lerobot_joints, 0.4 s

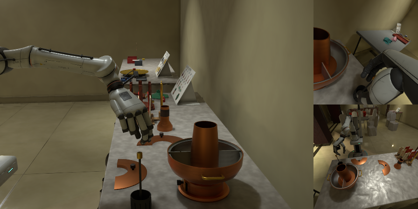R joints -2 28 72 -52 63 59, 811 -63 256, 19 6 -98, 56 -83 6, 38, tips 22 36 176, 33 96 178, 9 96 178, -14 57 93, -30 56 84. Torso joints 410. Base. Camera 930 -1159 688, -5 96 -27, 100 5 -1
{"j1.pos": -1.8, "j2.pos": 27.8, "j3.pos": 72.3, "j4.pos": -52.3, "j5.pos": 62.7, "j6.pos": 59.0, "grip.pos": 28, "thumb_x.pos": 21.6, "thumb_y.pos": 36.3, "thumb_z.pos": 176.2, "index_x.pos": 33.3, "index_y.pos": 95.9, "index_z.pos": 177.7, "middle_x.pos": 8.7, "middle_y.pos": 96.1, "middle_z.pos": 177.5, "ring_x.pos": -13.8, "ring_y.pos": 57.1, "ring_z.pos": 93.4, "little_x.pos": -30.0, "little_y.pos": 55.5, "little_z.pos": 84.1, "t1.pos": 410.4, "forward.pos": 0.0, "left.pos": 0.0, "turn_left.pos": 0.0}

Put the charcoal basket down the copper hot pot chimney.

{"j1.pos": 5.2, "j2.pos": 32.8, "j3.pos": 61.0, "j4.pos": -46.3, "j5.pos": 67.7, "j6.pos": 30.8, "grip.pos": 31, "thumb_x.pos": 21.4, "thumb_y.pos": 33.9, "thumb_z.pos": 176.3, "index_x.pos": 33.3, "index_y.pos": 98.3, "index_z.pos": 177.7, "middle_x.pos": 8.7, "middle_y.pos": 97.8, "middle_z.pos": 177.9, "ring_x.pos": -13.7, "ring_y.pos": 57.0, "ring_z.pos": 93.9, "little_x.pos": -30.2, "little_y.pos": 55.7, "little_z.pos": 84.9, "t1.pos": 410.4, "forward.pos": 0.0, "left.pos": 0.1, "turn_left.pos": 0.0}
